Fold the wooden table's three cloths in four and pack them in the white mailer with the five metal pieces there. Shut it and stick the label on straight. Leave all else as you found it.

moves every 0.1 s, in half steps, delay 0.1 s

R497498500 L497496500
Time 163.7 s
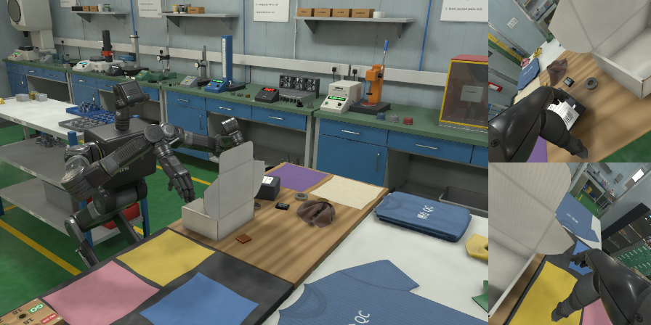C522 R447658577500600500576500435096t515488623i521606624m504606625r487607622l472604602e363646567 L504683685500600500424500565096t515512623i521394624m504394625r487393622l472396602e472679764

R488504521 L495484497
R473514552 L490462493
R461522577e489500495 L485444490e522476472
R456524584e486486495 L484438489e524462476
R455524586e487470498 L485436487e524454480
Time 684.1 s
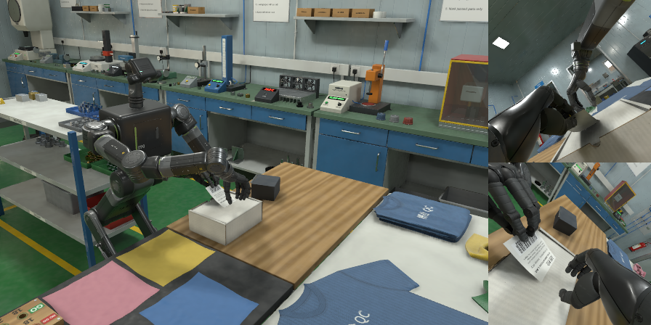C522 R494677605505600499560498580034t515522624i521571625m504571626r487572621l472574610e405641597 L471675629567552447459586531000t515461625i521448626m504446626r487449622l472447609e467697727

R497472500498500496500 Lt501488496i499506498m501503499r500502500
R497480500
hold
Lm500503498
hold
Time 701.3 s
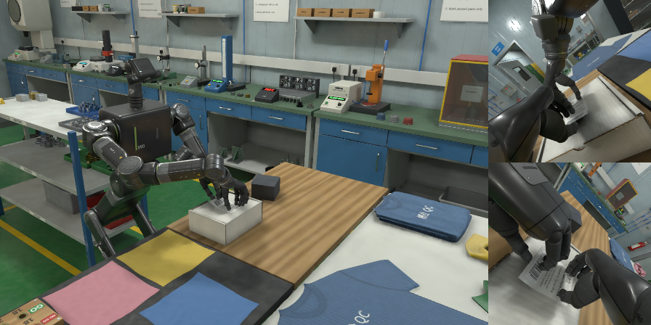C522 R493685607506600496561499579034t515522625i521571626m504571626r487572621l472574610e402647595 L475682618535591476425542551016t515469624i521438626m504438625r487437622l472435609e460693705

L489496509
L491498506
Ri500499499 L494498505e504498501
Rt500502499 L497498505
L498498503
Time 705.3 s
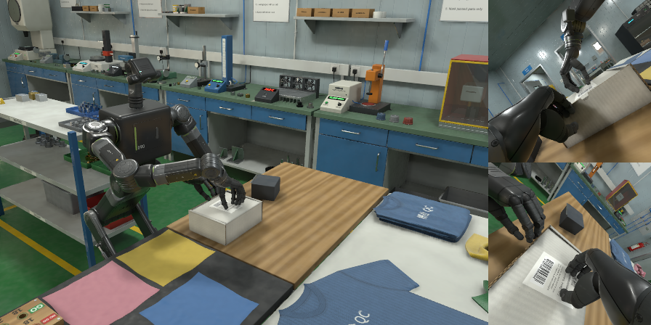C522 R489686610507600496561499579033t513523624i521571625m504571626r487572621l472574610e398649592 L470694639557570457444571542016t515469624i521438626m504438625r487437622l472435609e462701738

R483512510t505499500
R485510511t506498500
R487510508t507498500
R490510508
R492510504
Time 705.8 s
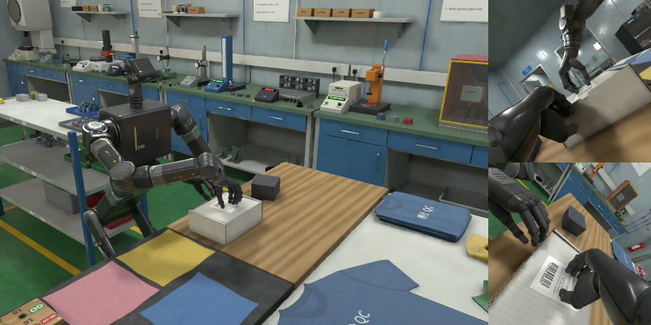C522 R486686612507600496561499579034t516522624i521571625m504571626r487572621l472574610e396650591 L469694639557570457444571542016t515469624i521438626m503438626r487437622l472435609e462701738

Lm501500500
hold
R497510500
Rt502499501i500501500
hold
R493510503
R492512504t501500500
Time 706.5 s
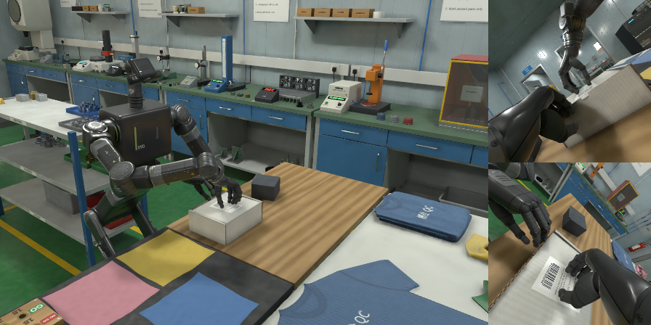C522 R486686612506600496561499579034t516522625i521572625m504571626r487572621l472574610e395651590 L470694639557570457444571542016t515469624i521438626m504438625r487437622l472435609e462701738

R488512506i500499500 Lm499499500
R487512508
R486512510
R486512510
R486512510t504499500
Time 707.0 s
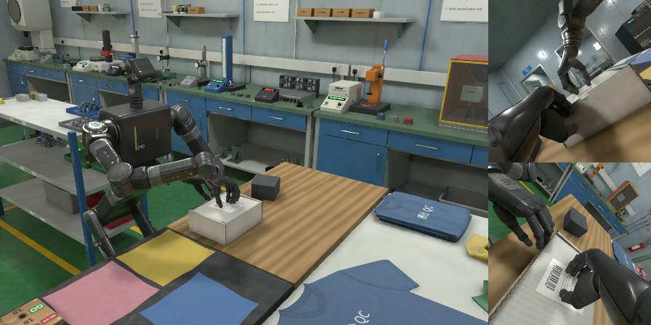C522 R484686614507600496561499579034t514522624i521571625m504571626r487572621l472574610e394651589 L469694639557570457444571542016t515469624i521438626m504438625r487437622l472435609e462701738

R484512509t505499500
R484512509 Lm500500501
R484512509
R486512510t499500501i500501501
R486512510t497501501i501502501
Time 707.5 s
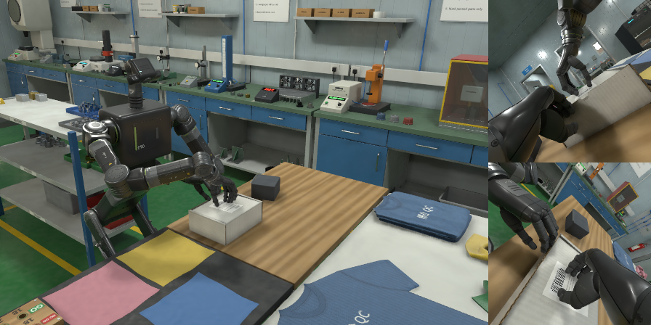C522 R481686616507600497561498579034t518522624i521570625m504571626r487572621l472574610e391653588 L469694639557570457444571542016t515469624i521438626m504438626r487437622l472435609e462701738

R486512510t497501500
R486512510
R485512511i501503501
R486512510i501503500
R487512508t503500500
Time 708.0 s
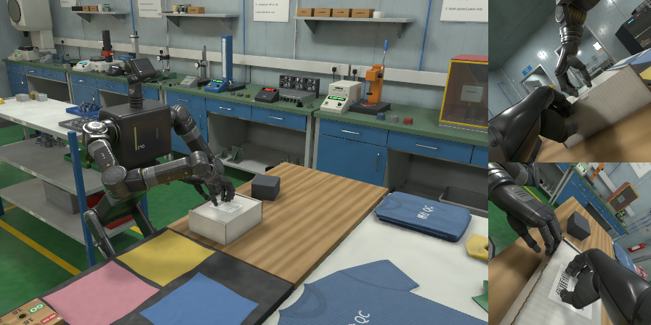C522 R479686618507600496561499579033t512523624i521571626m504571626r487572621l472574610e389654587 L469694639557570457444571542016t515469624i521438626m504438626r487437622l472435609e462701738

R491512506
Rt505499501
Lm501499500
R496512502t506499501
hold
Rt507499501
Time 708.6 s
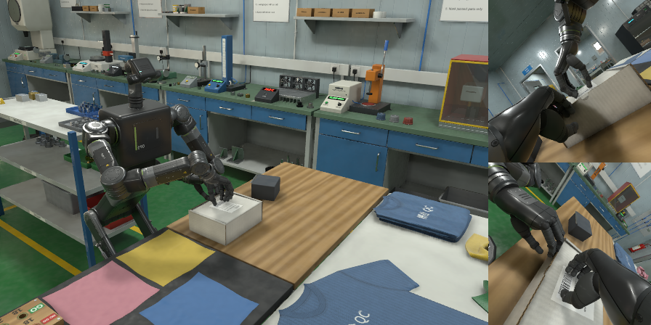C522 R478686618507600496561499579034t512523624i522572625m504571626r487572621l472574610e388654587 L470694639557570457444571542016t515469624i521438626m504438625r487437622l472435609e462701738

Rt508499501i500501501
hold
Rt508499500 Lm499500500
R500500500500500500500t505501500i500499500m500498500r500499500l500499500
Rt501508500i500493500m500493500r500494500l500494500
R497502500502500501500t497512500i500487500m500487500r500488500l500488500
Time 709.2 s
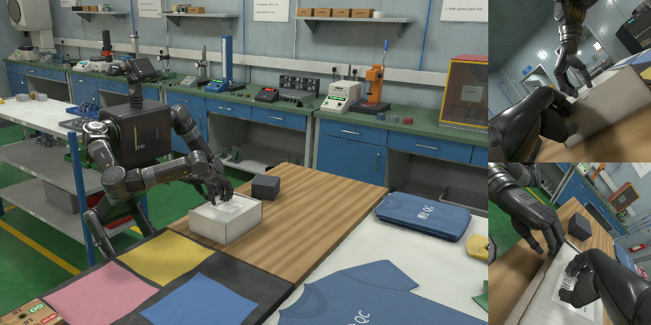C522 R477686619507600496561499579034t518523625i521572626m504571626r487572621l472574610e388654587 L470694639557570457444571542016t515469624i521438626m504438625r487437622l472435609e462701738

Rt497507500i500492500m500494500r500493500l501493500
R496500499502500504500t499505499i500495499m500498499r500493500l501493499
R498498499502500504500t500510497i499493498m500497499
R500496500504498505500t501512497i499492498m500495499
R502496501505498503500l500499500
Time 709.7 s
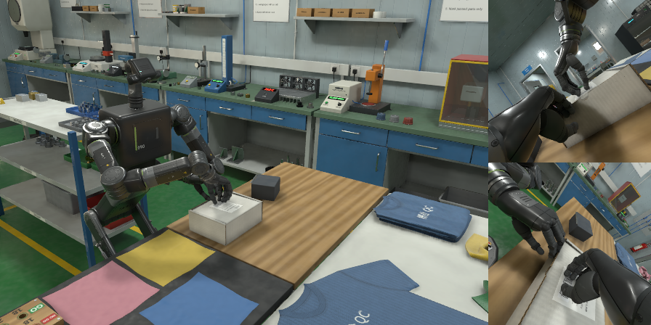C522 R477686618505600498561499579008t516537623i521559625m504561625r487560622l473562609e389654587 L470694639557570457444571542016t515469624i521438626m504438625r487437622l472435609e462701738

R500498500505500503500t499494502i500502501m500500501l500501500
R500500500t499493502i501503501m500501500l500499500
Rm500501500
hold
L500498500500500500500
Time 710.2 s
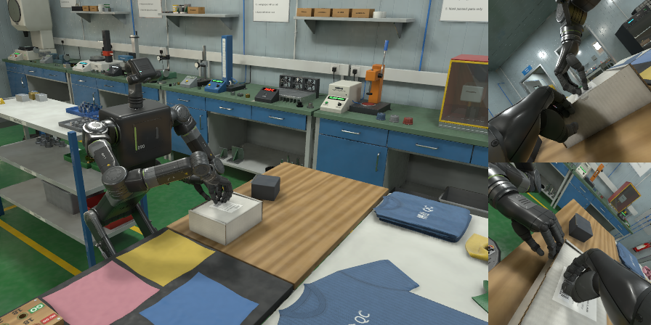C522 R477686619503600500561498580008t515535624i521558625m504559625r487559621l473561609e389654587 L470694639557570457444571542016t515469624i521438626m504438625r487437622l472435609e462701738

hold
Lm501499501
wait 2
R497500500
R498504499
R498508499
R500510500 Lm499498500
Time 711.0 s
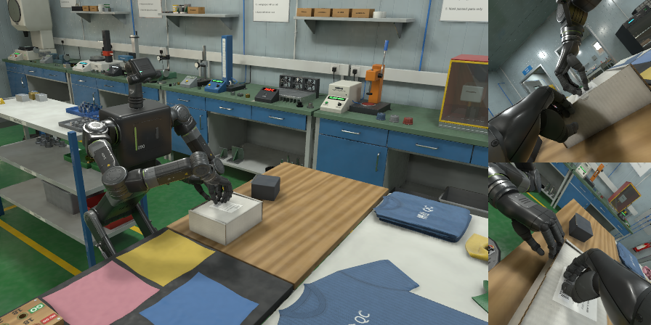C522 R477686618503600500561498580007t515536624i521558625m504559625r487559621l473560609e389654587 L470694639557570457444571542016t515469624i521438626m505438626r487437622l472435609e462701738

R499512502t499499501
hold
R499510502
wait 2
R501512498
R504510498t500498501 Lm500500501
R508510496t499498501
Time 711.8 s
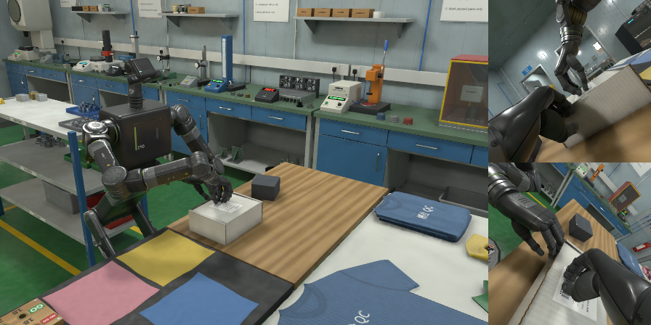C522 R477686618503600500561498580007t515536624i521558625m504559625r487559621l473560609e389654587 L469694639557570457444571542016t515469624i521438626m504437625r487437622l472435609e462701738

R511510491
R515510489
R516510487t495498500 Lm500500499
R515508489t493497500
R514508488 L500500500
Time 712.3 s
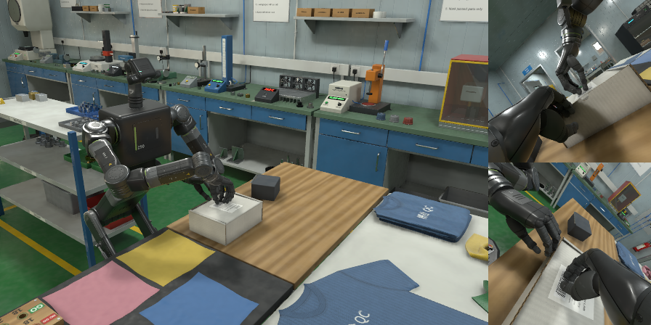C522 R479686617503600500561498580007t519537625i521558625m504559625r487559621l473560609e392653589 L469694639557570457444571542016t515469624i521438626m504437626r487437622l472435609e462701738

R514508488t492496500
R514508488
R514510488t495495501
R515508489t495495501
R515508489
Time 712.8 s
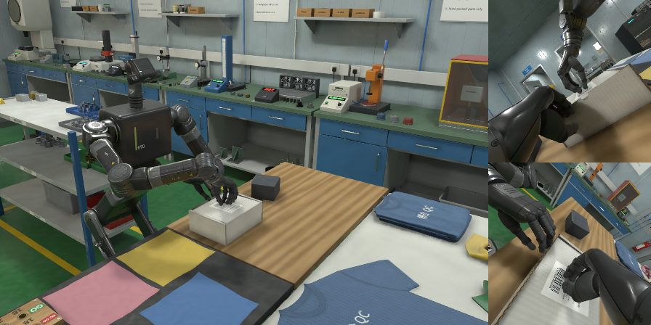C522 R483686614503600500561498580007t515537624i521558625m504559625r487559621l473560609e394652590 L469694639557570457444571542016t515469624i521438626m504437625r487437622l472435609e462701738

R515510486
R515510486
R515510486t495495501
R514510488
R514510488
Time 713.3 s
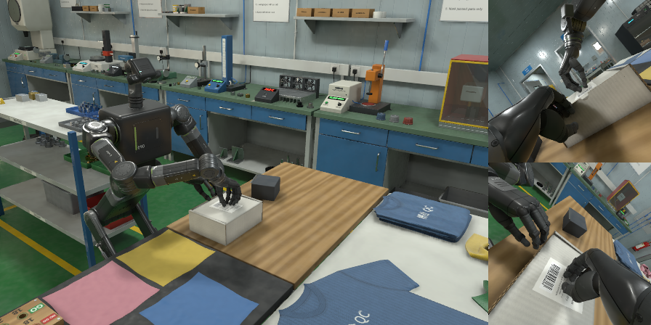C522 R486686612503600500561498579007t515536624i521558625m504559625r487559621l473560609e397651592 L469694639557570457444571542016t515469624i521438626m504437625r487437622l472435609e462701738

R515510486
R515510486
R515510486
R515510486
R515510486
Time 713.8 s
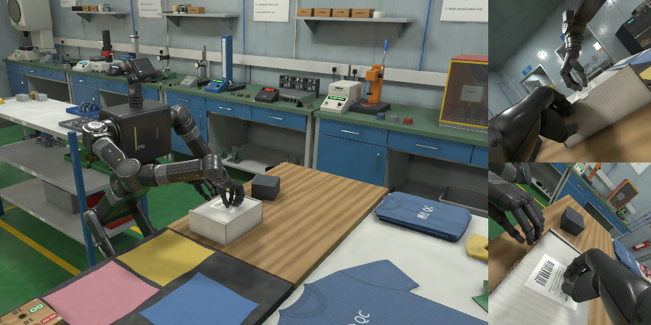C522 R489686610503600500561498580008t515535624i521558625m504559625r487559621l473560609e401649594 L469694639557570457444571542016t515469624i521438626m504437625r487437622l472435609e462701738

R515510486t494495501
R515510486
R515510486
R512510486
R511510488
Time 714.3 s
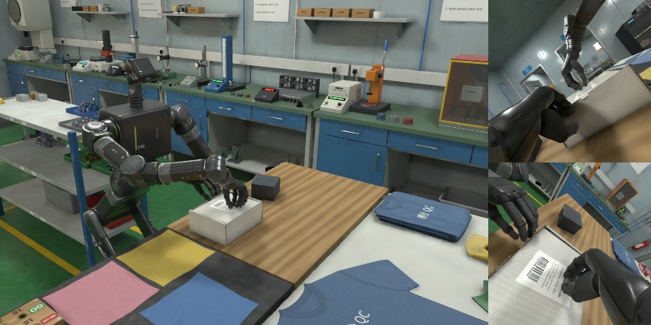C522 R493685607503600500561498579008t515535624i521558625m504559625r487559621l473560609e405647597 L469694639557570457444571542016t515469624i521438626m504437625r487437622l472435609e462701738

R507510490
hold
hold
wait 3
R500490497
R497480493
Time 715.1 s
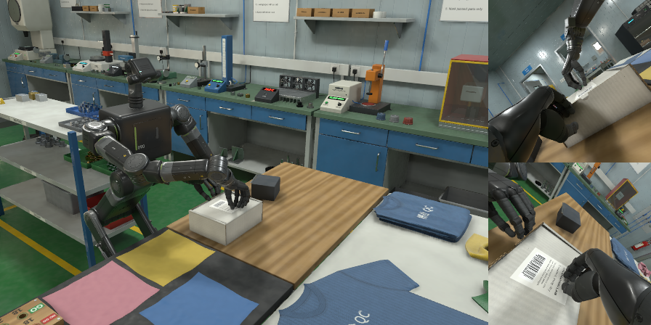C522 R494685606503600500561498580008t515535624i521558625m504559625r487559621l473560609e407646599 L469694639557570457444571542016t515469624i521438626m504437625r487437622l472435609e462701738

R496468495t498497501
R495466497t504503500
R497472500t505504499
hold
hold
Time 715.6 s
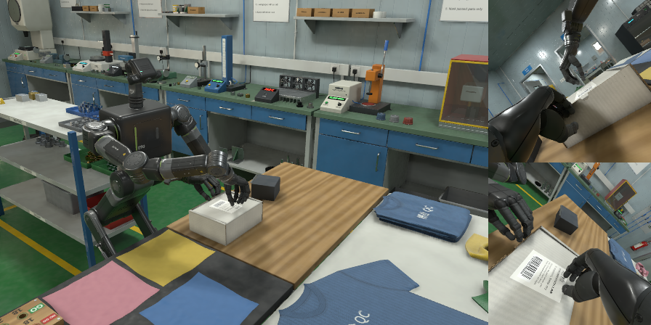C522 R494680605503600500561498580010t513533625i521558625m504559625r487559621l473560609e406643598 L470694639557570457444571542016t515469624i521438626m504437625r487437622l472435609e462701738

hold
hold
R489488495501506498500t500494500i500507500m500506500r500506500l500507500
R480476486503512500500t500488500i500512500m500512500r500510500l499512500
R469462474504520498500t500483500i500517500m500516500r500513500l499515501 Lm501501501
R465458470505526496500t500482500i500518500m500517500r500514500l500515500
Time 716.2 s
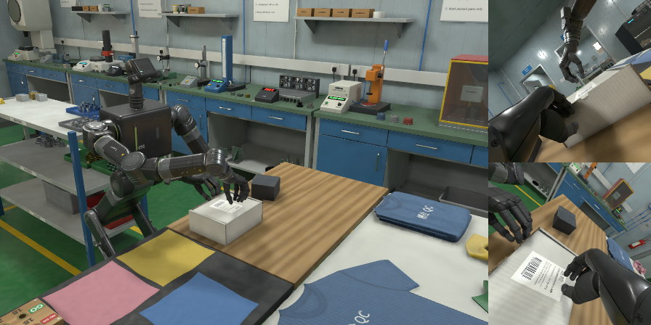C522 R493678604503600501563497577019t515530624i521564625m504564625r487564621l473566609e404643596 L470694639557570457444571542016t515469624i521438626m504437625r487437622l472435609e462701738

R460456470505528496500t500482500i500518500m500518500r500518500l500518500
R460456470507528497500t500482500i500518500m500518500r500517501l500518498
R459458471507526497500t501481500i500517500m500518500r500518500l500517496 Lm499500499
R457462470505528496500i500513500m500513500r500515500l500511496e440496460 Lm499499499
R456466472503528495500
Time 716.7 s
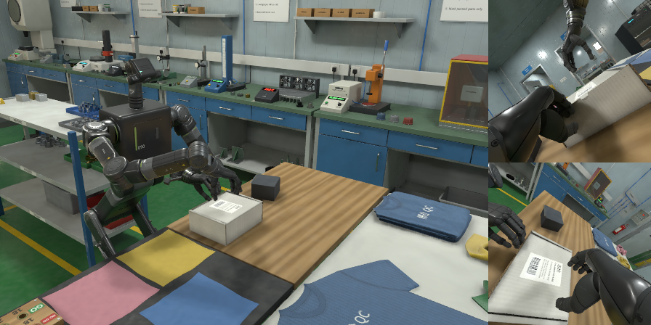C522 R484668597506600504579492561074t515502625i521592625m504592625r487589622l472594608e391644586 L470694639557570457444571542016t515469624i521438626m505438626r487437622l472435609e462701738

R456466472505528493500
R455468474505528493500
R454470475505528493500
R451470476503526495500
R453472477503526495500
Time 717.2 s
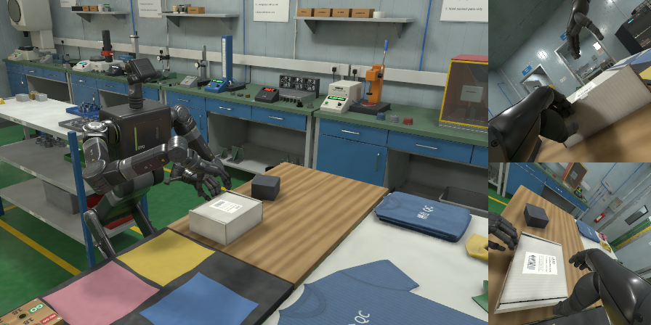C522 R474660590513599505590486541089t515495624i521600625m504599625r487599622l472600605e376644578 L470694639557570457444571542016t515469624i521438626m504438625r487437622l472435609e462701738

R459478481502522497500
R469486488501516496500
R483492496501508498500
R493496500500504500500
hold
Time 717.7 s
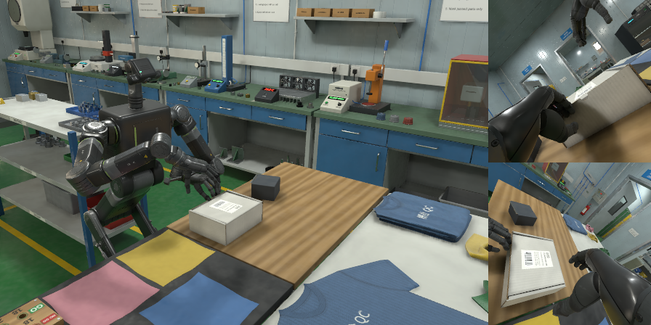C522 R465656586517598505595482526089t515495624i521600625m504599625r487599622l472600605e364644575 L469694639557570457444571542016t515469624i521438626m504437625r487437622l472435609e462701738

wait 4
R500498503
hold
hold
L497488518
L495478531502500501500
L503464541503502502500
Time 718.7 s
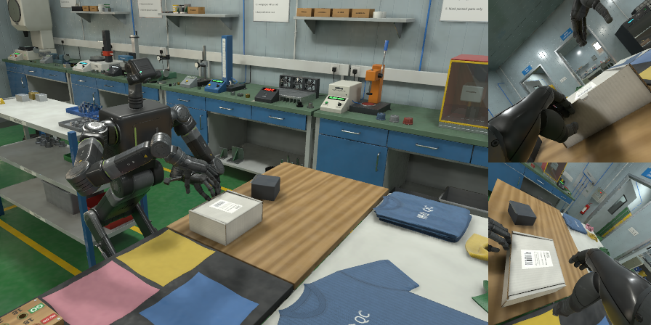C522 R465656586517599505595483525089t515495624i521600625m504599625r487599622l472600605e365644575 L469693639557570457444571542016t515469624i521438626m504437625r487437622l472435609e462701738

L514456539504502505500
L525448537505504506500
L531444532506504509500e539472510
L529450525507504507500e538470505
L523460516505502506500
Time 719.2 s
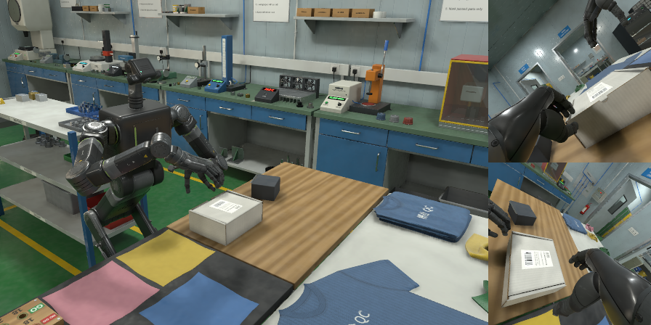C522 R465656586517599505595483525089t515495624i521600625m504599625r487599622l472600605e364644575 L474682648552575459441566546016t515469624i521438626m504437625r487437622l472435609e469696743

L513478509
hold
hold
hold
L507488507500502503500t500506500i500494500m500494500r500494500l500494500
L516476511502502504500t500512500i500488500m500488500r500489500l500489500
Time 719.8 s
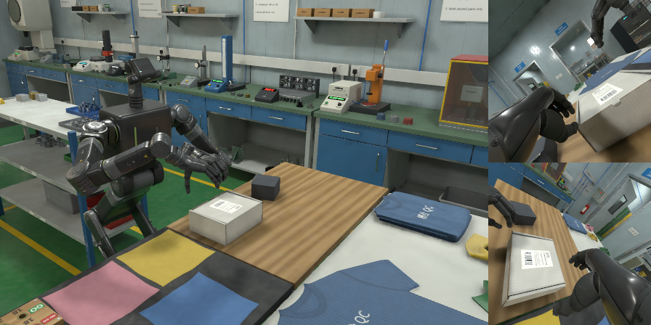C522 R465656586517599505595483525089t515495624i521600625m504599625r487599622l472600605e364644575 L476679650550577460440564548016t515469624i521438626m504437625r487437622l472435609e472694743

L530462516505504506500t500516500i500483500m500484500r500486500l500487500
L538456519507504507500t500518500i500482500m500482500r500483500l500482500
L542454520507506507500t500518500i500482500m500482500r500482500l501484499
L544458521506506509500t500519500i500482500m500482500r500482500l501485497
L544460521506506509500t500516500i500485500m500485500r500485500l501490496e538456519
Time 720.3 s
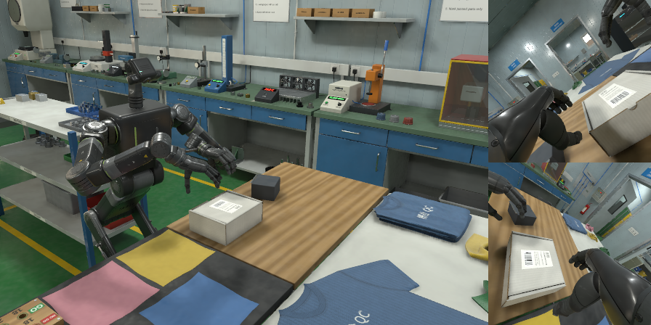C522 R465656586517599505595483525089t515495624i521600625m504599625r487599622l472600605e364644575 L483671653545581462439559553059t515490624i521415626m504415625r487416622l472413610e478689744

L546462522506504509500r500490500l499491496
L547464520507504507500l499495498
L550466520507504507500l499497499
L553468518507506507500
L552470517507506507500
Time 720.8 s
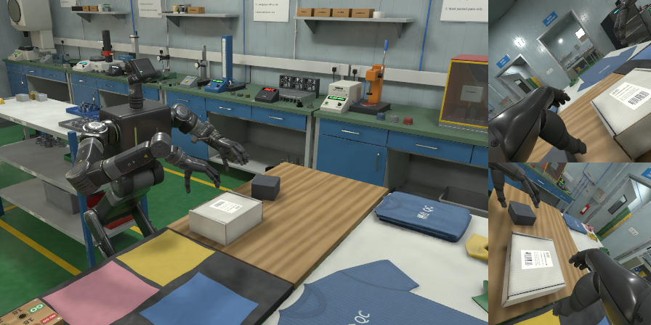C522 R465656586517599505595483525089t515495624i521600625m504599625r487599622l472600605e364644575 L494663657538586465437551559090t515506624i521400626m504401625r487401622l472401605e485679749

L545476516505504506500
L532482513504502505500
L517490507
hold
hold
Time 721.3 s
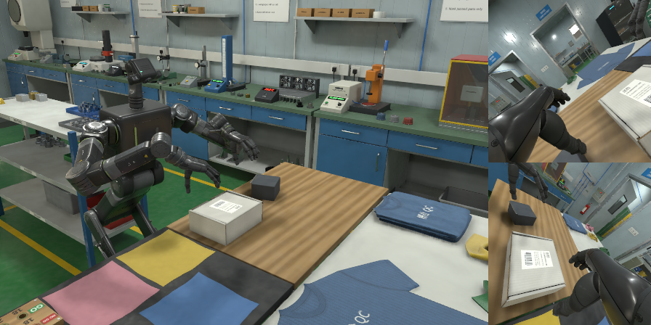C522 R465656586517599504595483525089t515495624i521600625m504599625r487599622l472600605e364644575 L504659660532589468437546563091t515506624i521400626m504401625r487401622l472401605e489673754

hold
hold
hold
hold
hold
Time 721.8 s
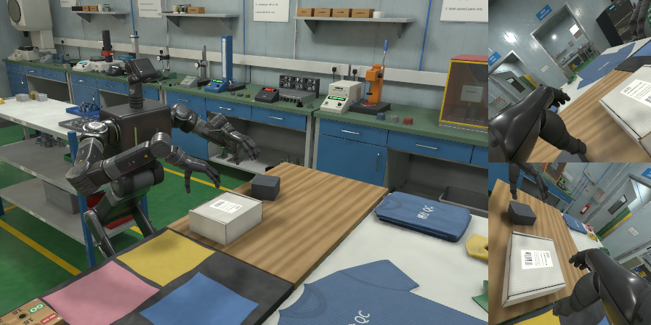C522 R465656586517599504595483525089t515495624i521600625m504599625r487599622l472600605e364644575 L504658660532589468437546563091t515506624i521400626m504401625r487401622l472401605e489673754

hold
hold
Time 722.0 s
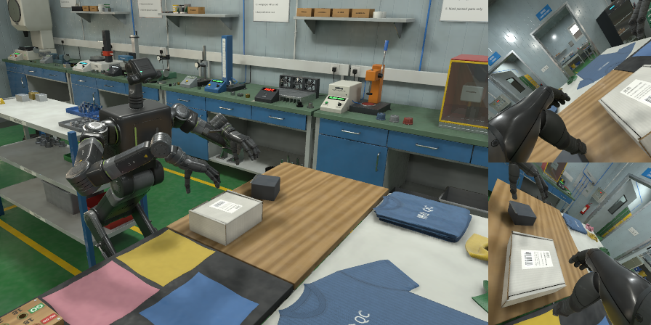C522 R465656586517599504595483525089t515495624i521600625m504599625r487599622l472600605e364644575 L504659660532589468437546563091t515506624i521400626m504401625r487401622l472401605e489673754

hold
hold
hold
hold
hold
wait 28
done
